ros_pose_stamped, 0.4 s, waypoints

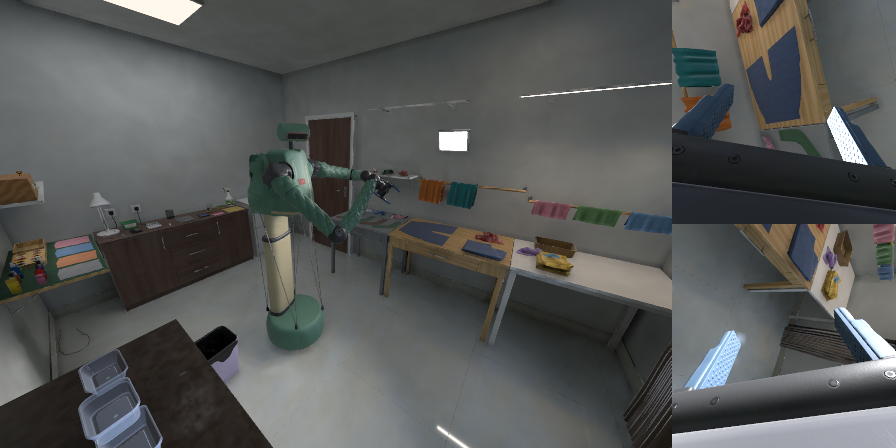R 769 233 509, 68 41 -61, 53 32 79, 101. L 671 396 509, 67 40 -62, -53 -32 -79, 101. Base. Camera 970 -1431 887, -34 87 -34, 93 37 0
right_pose: {position: {x: 0.7690, y: 0.2327, z: 0.5086}, orientation: {x: 0.442, y: 0.782, z: 0.382, w: 0.216}}
right_gripper: {position: 0.1006}
left_pose: {position: {x: 0.6713, y: 0.3955, z: 0.5090}, orientation: {x: -0.783, y: 0.443, z: -0.215, w: 0.379}}
left_gripper: {position: 0.1008}
base: {forward: 0.0000, left: 0.0000, turn_left: 0.000}

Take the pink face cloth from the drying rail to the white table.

right_pose: {position: {x: 0.7691, y: 0.2324, z: 0.5085}, orientation: {x: 0.447, y: 0.780, z: 0.380, w: 0.218}}
left_pose: {position: {x: 0.6711, y: 0.3958, z: 0.5084}, orientation: {x: -0.784, y: 0.442, z: -0.217, w: 0.377}}
base: {forward: 0.0155, left: -0.0044, turn_left: 0.005}
